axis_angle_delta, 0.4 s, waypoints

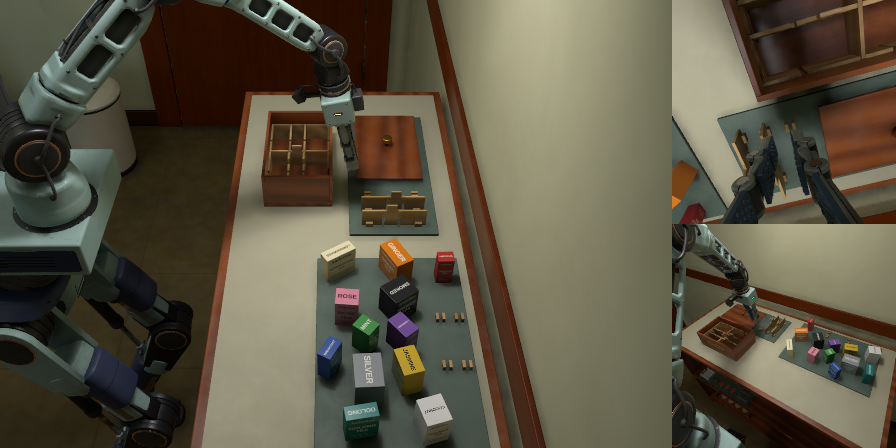R 584 247 136, 20 0 -98, 1 100 0, 19. Base. Camera 528 -906 1077, 1 71 -71, 100 -1 1

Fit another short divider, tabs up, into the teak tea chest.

position: 8.7 -8.4 -2.8; rotation: 0.07 -0.99 -0.10 0.3
base: 0.0 0.0 0.0
